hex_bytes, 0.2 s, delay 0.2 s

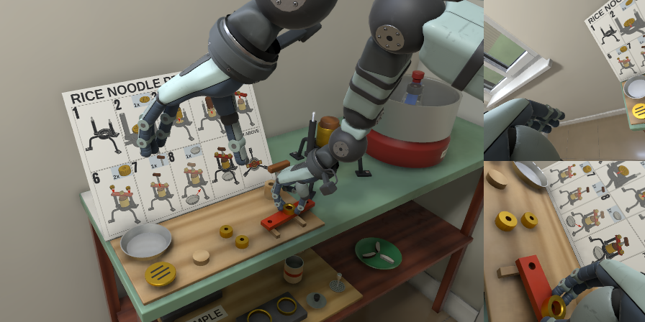R 112 550 724, -1 100 0, -88 -1 48, 23, tips 13 21 104, 20 56 105, 5 57 105, -8 34 56. L -43 227 401, 0 100 0, 95 0 -32, 81, tips 13 10 103, 18 -89 104, 3 -89 105, -11 -90 102. Base. Camera 582, 1 52 86, 100 -2 0

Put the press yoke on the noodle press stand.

800800800800800800EEC7F57F17FC7FF7F07EF8008028008008007F2800800800800800800000800800800800800800800800800800800800800800800
